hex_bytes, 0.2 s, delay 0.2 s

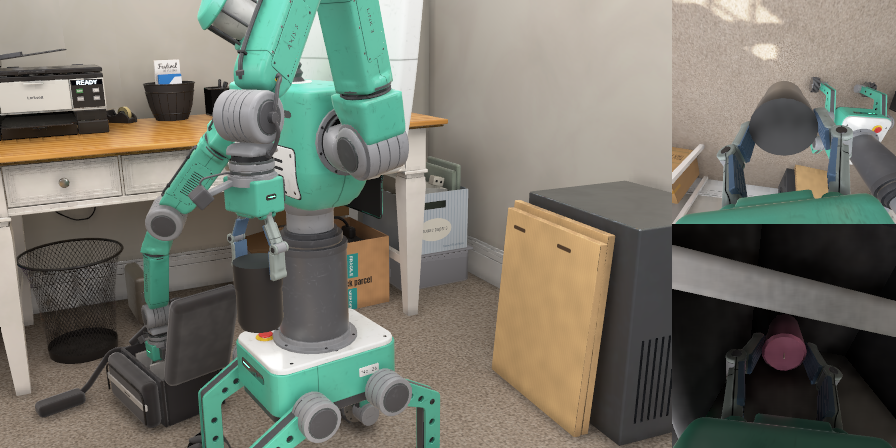R -551 992 1834, 0 100 0, 77 0 63, 47. L -122 319 921, 0 100 0, -74 0 67, 69. Base. Camera 1070, -1 27 96, 100 3 0

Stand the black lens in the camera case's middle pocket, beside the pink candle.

7FF8028048008008007768008008008008008007AF800800800
